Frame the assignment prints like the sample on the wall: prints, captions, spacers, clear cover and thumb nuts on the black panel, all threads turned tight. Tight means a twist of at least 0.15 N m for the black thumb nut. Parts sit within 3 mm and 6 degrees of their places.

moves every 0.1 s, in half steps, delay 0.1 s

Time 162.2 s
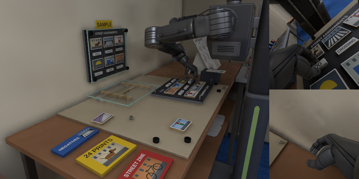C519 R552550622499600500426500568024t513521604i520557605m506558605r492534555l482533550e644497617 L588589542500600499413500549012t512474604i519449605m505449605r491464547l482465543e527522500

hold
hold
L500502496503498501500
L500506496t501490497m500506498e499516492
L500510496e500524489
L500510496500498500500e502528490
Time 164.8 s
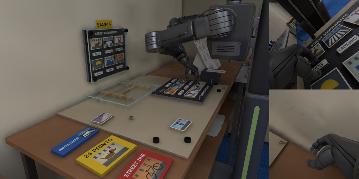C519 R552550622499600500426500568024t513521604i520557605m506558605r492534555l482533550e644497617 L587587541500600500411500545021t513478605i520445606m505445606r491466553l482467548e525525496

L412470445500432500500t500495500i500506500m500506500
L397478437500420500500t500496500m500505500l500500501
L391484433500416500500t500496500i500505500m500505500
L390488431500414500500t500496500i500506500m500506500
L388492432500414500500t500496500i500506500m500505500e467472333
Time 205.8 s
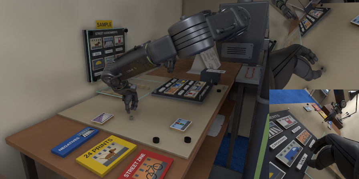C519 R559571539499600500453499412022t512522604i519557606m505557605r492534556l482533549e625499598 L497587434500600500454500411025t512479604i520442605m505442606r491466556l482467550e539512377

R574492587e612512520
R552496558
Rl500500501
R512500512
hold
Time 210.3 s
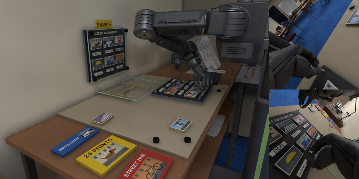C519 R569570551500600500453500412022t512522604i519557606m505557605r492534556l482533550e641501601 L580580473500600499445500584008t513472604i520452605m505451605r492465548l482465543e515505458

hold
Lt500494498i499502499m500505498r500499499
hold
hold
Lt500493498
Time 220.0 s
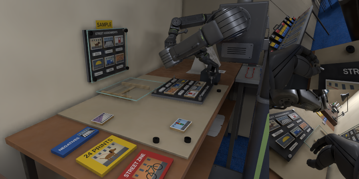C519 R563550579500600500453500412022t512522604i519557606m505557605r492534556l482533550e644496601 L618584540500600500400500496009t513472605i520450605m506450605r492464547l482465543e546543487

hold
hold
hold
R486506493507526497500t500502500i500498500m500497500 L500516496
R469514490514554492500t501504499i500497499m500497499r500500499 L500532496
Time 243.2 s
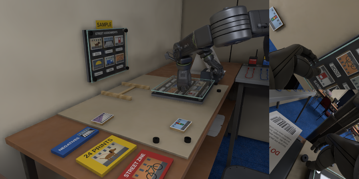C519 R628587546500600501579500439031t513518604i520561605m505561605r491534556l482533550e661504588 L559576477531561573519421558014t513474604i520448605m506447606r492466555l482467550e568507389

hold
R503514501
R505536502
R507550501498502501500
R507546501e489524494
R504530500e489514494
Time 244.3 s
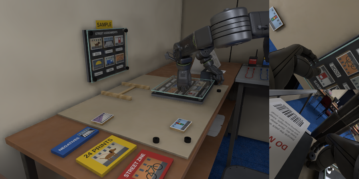C519 R628595546500600500579500438029t513518604i520560605m505560605r491534556l482533550e660509588 L559576477531561573519421558014t513474604i520448605m506447606r492466555l482467550e568508389

Rt500505499i500498499m500498499
Rt500501500i500499500m500498500
Ri500498500
Rt500503500i500496500m500496500r500500499
Rt501508498i499494499m500495498r500500498l501500498
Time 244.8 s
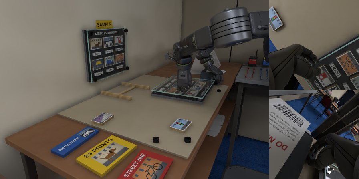C519 R628595546500600500579500438018t513523604i520553605m505554605r491534555l482533550e660509588 L559576477531561573519421558014t513474604i520448605m506447606r492466555l482467550e568508389

Rt501512497i499495499m499494498
R502490499r500500497
R502472499i500495498m500494498l501500498
R498450496500502500500r500500498
R493428494500508500500t500510497m500493497r500500498l500500498
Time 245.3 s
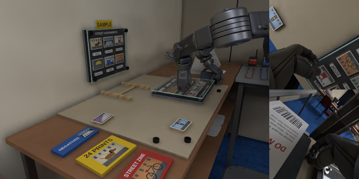C519 R628592546500600500578500438014t513525604i520551605m505553605r491534552l483533547e661507588 L559576477531561573519421558014t513474604i520448605m506447606r492466555l482467550e568508389

R482418488500518500500r500500498l500500498e513458505
R473418484500530500500e507458501
R464428479500536500500i499496499m500494498r500500498l500501498
R461444476500540500500
R463468477500538500500
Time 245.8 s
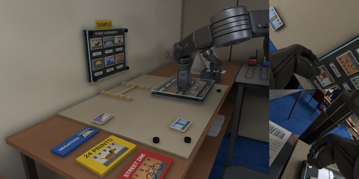C519 R623577543500600500565500424014t513525604i520551605m505553605r492534549l482534544e663499589 L559576477531561573519421558014t513474604i520448605m506447606r492466555l482467550e568507389

R471498480500532500500r500501498l500501499
R481514487500522500500
hold
hold
hold
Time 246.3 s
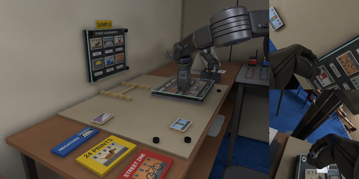C519 R618577540500600501553500415014t513526604i520552605m506553605r492534547l482535543e662500588 L559576477531561573519421558014t513474604i520448605m506447606r492466555l482467550e568507389

Rr500501500l500500499
hold
R502502499
R504518498
R505532498
R507536497
R505530498
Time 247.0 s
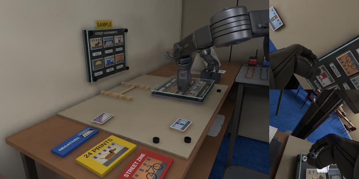C519 R618580540500600500553500415014t513526604i520552605m506553605r492535547l481535543e661503588 L559576477531561573519421558014t513474604i520448605m506447606r492466555l482467550e568507389

R504524498e492512497
R502518499e492508497
R502514499e495504498
R502512499e495508498
R502508499e495506498
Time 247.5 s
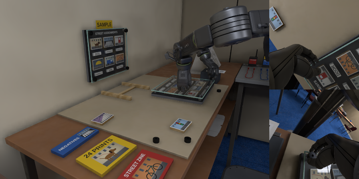C519 R619585540500600500553500415014t513526604i520551605m506553605r492535547l481535543e660505588 L559576477531561573519421558014t513474604i520448605m506447606r492466555l482467550e568507389

Re497504499
hold
hold
R502502499498542501500t500513496i499495498m499493497r500501499e530500513
R504502500498584501500t500516495i499494498m499491497
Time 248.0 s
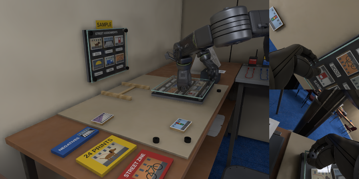C519 R619586540500600500549500413014t513525604i520551605m505553605r492536547l481535543e661505588 L559576477531561573519421558014t513474604i520448605m506447606r492466555l482467550e568507389

R504502500498618501500
R504502500500630500500t500516495e606504531
R504502498500634500500m500491496e605508525
R502502499498630501500e604520517 Le501506502
R502500499497618503500e587522509
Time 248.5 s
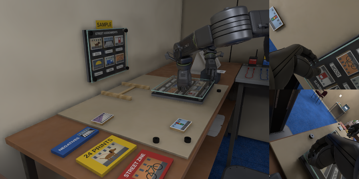C519 R619586540501600502467502406013t510526604i520550604m505554605r492536547l481535542e680505594 L559576477531560573519420558014t513474604i520448605m506447606r492466555l482467550e568507389

R502500499497602503500t504515495m500489496
R504500498496596502500
R503500497498596501500
R503502497498608501500
R502500499499614503500t503511497i499495499m500491497
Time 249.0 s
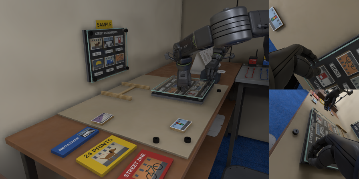C519 R619586539502600501414502449013t510527604i520551604m505555605r492536547l481535542e692512594 L559576477531561573519421558014t513474604i520448605m506447606r492466555l482467550e568507389

R501498502500590504500t502504499i500498500m500497499
R500496504500548504500t501499500i500501500m500499500
R502496504499484503500t500498500i500501500m500501500
R501496502500432500500t500498500i500502500m500501500
R501496502500406500500t500498500i500502500m500502500e473436508
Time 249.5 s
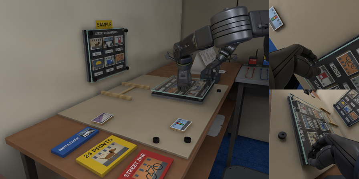C519 R619586539501600500405501469018t510525604i521554605m505557606r492536547l481535542e694516593 L559576477531561573519421558014t513474604i520448605m506447606r492466555l482467550e568507389

R499494503499400503500t501494500i500506499m500505499r500499501l500500501e461438506
R497494503499410503500t501494501i499507500m500505499l500499503e460454505
R497494503497416503500t502494501r500498505l501498505
R496496502499410503500m500501500r500499504l501499503 L502498499
R497496499499398503500
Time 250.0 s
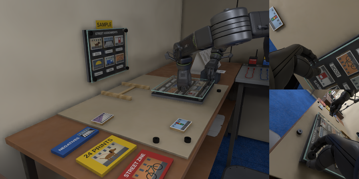C519 R619586540501600501443501418031t512518605i520561605m505562605r492534551l482533547e687508594 L559576477531561573519421558014t513474604i520448605m506447606r492466555l482467550e568508389

R498496496498384501500r500500502l500500501
R500494496496376500500
R500496496496372500500r500500502l500500501e403514480
R500496496496372500500t500503500i500498500m500498500r500500503l501500503e394500473
R500498496498372501500t501504499i500499500m500499500e389486467
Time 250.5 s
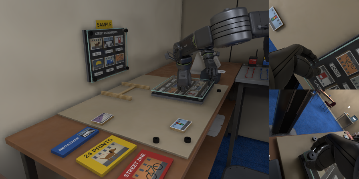C519 R619585540500600500523500403031t512518605i520561605m505562605r492534553l482533548e671511592 L559576477531561573519421558014t513474604i520448605m506447606r492466555l482467550e568507389

R500498496500372500500t501510498i500496499m500496499r500500501l500500501e379466456
R501498497500372500500t500501500i500500501m500499500r500500501l500500501e374440443 Le498500501
R502498499502378499500t500505499i500497499m500497499r500500499l500500499e381426435
R503498501502412499500t501511497i499495499m500495499r500500497l500500498e412442445
R503498503502450499500t500498501i501500500m500500501r500500501l500500501
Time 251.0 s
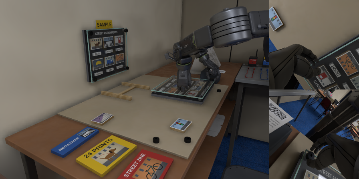C519 R618585539500600499588499452020t513524604i520556604m505557604r492534554l482533549e648501581 L559576477531561573519420558014t513474604i520448605m506447606r492466555l482467550e568507389

Rt499495501i500502501r500500501l500500501
Rt498494501
Rt499497500r500500501
Rt500499500
R501502502t500506500i500495500m500494500
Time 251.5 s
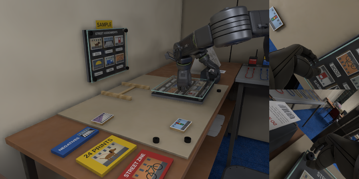C519 R619585540501600499592499460027t512519604i520558605m505559606r492534556l482533550e646500580 L559576477531561573519421558014t513474604i520448605m506447606r492466555l482467550e568507389

R503506501501500502500
R503506501i500495500m500494500
Ri500499499m500498499
R503502501500520500500t501508498i500497499m500496498r500500499l500500499
R503502501500558500500t502515495i499494498m500494497r500500497l500500498e531502521
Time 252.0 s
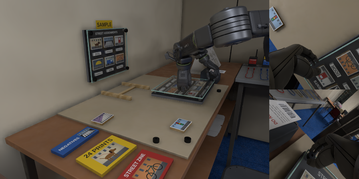C519 R618586540500600500591500458017t512524605i520553605m505553605r492534556l482533550e646500580 L559576477531561573519420558014t513474604i520448605m506447606r492466555l482467550e568507389

R503502501500594500500t502518494i499492498m500492497l501500498
R503500501500616500500t502516494l501500498e592526553
R504500500500626500500t502516495i499491498m499492497r500500498l501501498e611540558
R505500502500628500500r500500498
R503500503500628500500i498492498r500500498l500500498
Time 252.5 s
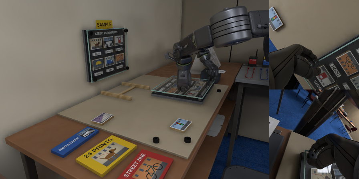C519 R619586540500600501538501407014t511525604i520551605m505552605r492534552l483534547e663504589 L559576477531561573519420558014t513474604i520448605m506447606r492466555l482467550e568507389

R503500501500628500500
R503500501498628501500t504515495i499494498m500493497r500500498l500500498e603510524 Le499498503
R503500503498624501500r499500498e600516517 Le499500503
R503500503499614503500t504514496r499500498l500501498e590524510
R504500500499598503500r500501498
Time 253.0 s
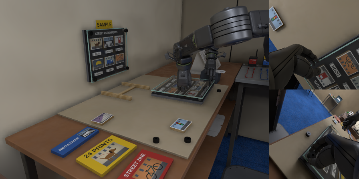C519 R619586540501600501453502412013t512527604i521553605m505553605r492534549l482534544e683506594 L559576477531560573519420558014t513474604i520448605m506447606r492466555l482467550e568507389

R504500498499588503500i498491497m500492497
R505500498498588501500
R505500498498596501500
R504500498499610503500r499501499l500501499
R502498499500600504500t502506499i499496499m500496499r500501500
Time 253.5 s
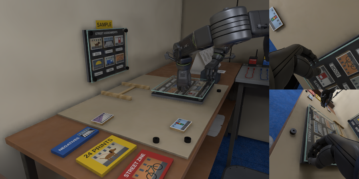C519 R619586540503600500409502458013t511527604i521553605m505553605r492535548l482535543e693514594 L559576477531561573519421558014t513474604i520448605m506447606r492466555l482467550e568507389

R503496501501568506500t501500500i500501500m500499500r500499500l500500501
R503494501500514504500t501499500m500501500r500499501l500499501
R503494501501454502500t501498500i500501500m500501500
R502496499502414499500t501498500i500501500m500501499
R500494500500400500500t500497500i500502500m500502499
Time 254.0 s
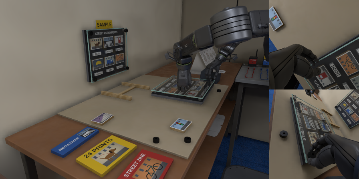C519 R619586540502600500407502463018t512525604i521556606m504557606r492534548l482534544e694515594 L559576477531561573519421558014t513474604i520448605m506447606r492466555l482467550e568507389

R498494501499404503500t500493500i499507499m501506499r500500502l501499502
R496494502499414503500t500493500m501506499r500499503l501498502e455462503
R496496502499414503500i499504500m501504500l500499504
R497496499498404501500t501497500m500501500l500500503
R498496496498390501500r500500502l500500502
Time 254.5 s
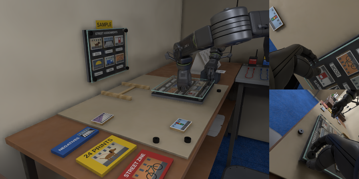C519 R619586541501600502448502414032t512518604i520562605m505563605r492533551l482533547e686508594 L559576477531561573519421558014t513474604i520448605m506447606r492466555l482467550e568508389

R500496496496380502500l501500501
R502496495496374502500r500500502l500500501e411520483
R502496495496372500500r500500502l500500501e397508476
R502496495498372501500t500503501i500497500m500496501r500500503l500500502e389498468
R500498496500372500500t500504500m500499500r500500502e384478462
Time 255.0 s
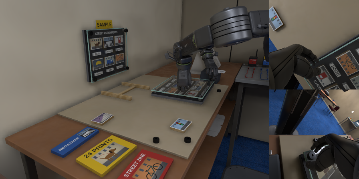C519 R619585540500600500531500405032t513517604i520561605m505562605r492533554l482533549e669511591 L559576477531561573519421558014t513474604i520448605m506447606r492466555l482467550e568507389

R501498497500370500500t500501500m500499500e374450449 Le500506500
R502500499502370499500t500503499i500498499m500498499e373430436
R503498501502392499500t500509498i500495499m500495499r500501499l500500499e393432438 Le497498503
R503498503502432499500t500501500i500499500m501500500r500501500l501500500
R503498503502468499500t500505499i500497500m500498500r500500499l500500499
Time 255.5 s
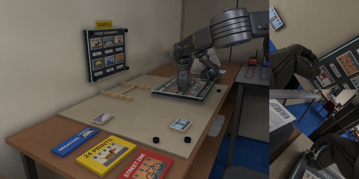C519 R618585539500600500590500456021t513523604i520556605m505558604r492534555l482533550e647501581 L559576477531561573519420558014t513474604i520448605m506447606r492466555l482467550e568507389

Rt500496501i500502501m500501501r500500501l500500501
hold
Rt500496501
Rt500502500i500497500m500498500
R502502499t500506500i500494500m500495500
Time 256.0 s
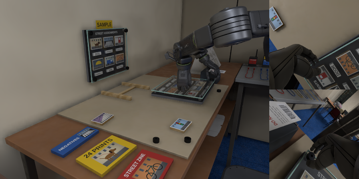C519 R619585540500600500592500460025t513520605i520557606m505558605r492534556l482533551e646500580 L559576477531561573519421558014t513474604i520448605m506447606r492466555l482467550e568507389

R502506499m500495500
R503506501t500503500i500499500m500498500
R503504501500506500500t500505499i500497499m500499499r500500499l500500499
R503502501500540500500t501512496i499494498m500497498r500500497l501500498e519502513
R503502501500578500500t502517494i499491497m500494497
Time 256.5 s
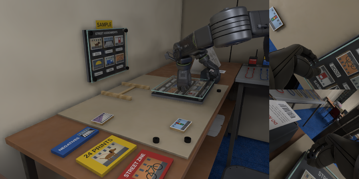C519 R618586540500600500589500455016t512525604i520553605m505553604r492534555l482533550e647500580 L559576477531561573519420558014t513474604i520448605m506447606r492466555l482467550e568507389

R503500501500608500500l501500498
R504500500498622501500t503516495i498490497m500493498r500500498l501500498e599532554
R504500500498626501500t504516495r500500498
R505500502498628501500r500500498l500500498
R503500503500628500500m499494498r500500498l500500498e611516538
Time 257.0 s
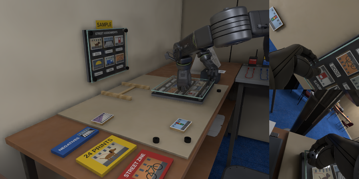C519 R618586540500600501530501405014t511526604i520552605m506552604r492534551l483533547e664504590 L559576477531561573519420558014t513474604i520448605m506447606r492466555l482467550e568507389

R503500503500628500500e610516530
R503500503500626500500t505516495r500500498l500500498e604518521 Le499502503
R504500500498622501500e596520514 Le499500503
R504500500497608503500e580520508
R504500500497592503500t505514495r499501499l500501499
